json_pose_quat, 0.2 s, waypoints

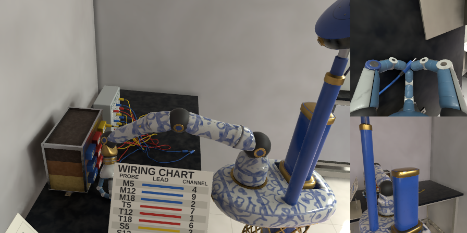R 653 -15 8, -2 49 -87, 83 49 26, 12, tips 0 -14 132, 12 7 130, -11 8 132. Base. Camera 595 962 990, -16 -85 -50, -99 15 7
{"arm": {"position": [0.653, -0.015, 0.008], "rotation": [0.129, -0.456, -0.853, -0.220], "gripper": 0.012, "thumb": [0.000, -0.014, 0.132], "index": [0.012, 0.007, 0.130], "middle": [-0.011, 0.008, 0.132]}, "base": [0.000, 0.000, 0.000]}

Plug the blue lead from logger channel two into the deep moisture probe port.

{"arm": {"position": [0.639, -0.019, 0.029], "rotation": [0.128, -0.492, -0.828, -0.235], "gripper": 0.000, "thumb": [0.000, -0.011, 0.130], "index": [0.011, 0.006, 0.131], "middle": [-0.009, 0.004, 0.130]}}
